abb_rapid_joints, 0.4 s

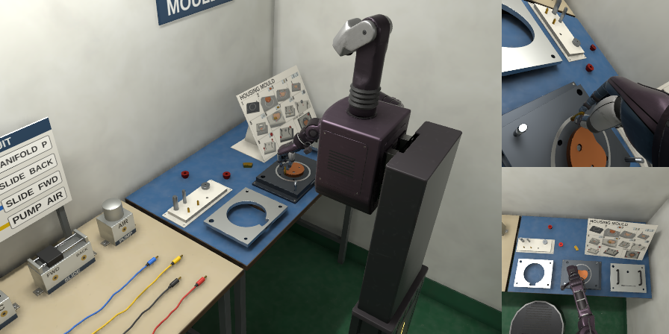R joints 15 64 -42 92 63 -31 -1, 448 -331 89, 0 0 -100, 94 35 0, 0, tips 13 31 104, 13 49 106, 5 37 60, -8 34 53, -18 33 48. Torso joints 827. Base. Camera -301 880 1070, 50 -66 -57, -80 -60 0
MoveAbsJ [15.2,64.3,-41.8,91.9,62.9,-31.3,-1.1], vmax, fine, tool0;
g_MoveTo 0.0;
Set_thumb [12.6,31.2,104.3];
Set_index [13.2,48.6,105.6];
Set_middle [5.1,36.9,59.5];
Set_ring [-8.3,33.7,52.9];
Set_little [-18.2,33.0,48.2];
Set_torso [826.6];
Set_base [0.0,0.0,0.0];

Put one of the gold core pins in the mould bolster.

MoveAbsJ [13.9,66.3,-44.2,84.5,93.5,-28.6,-41.5], vmax, fine, tool0;
Set_thumb [12.7,34.6,103.8];
Set_index [13.9,46.3,105.3];
Set_middle [5.0,36.8,59.7];
Set_ring [-8.3,33.8,53.6];
Set_little [-18.0,33.0,48.7];
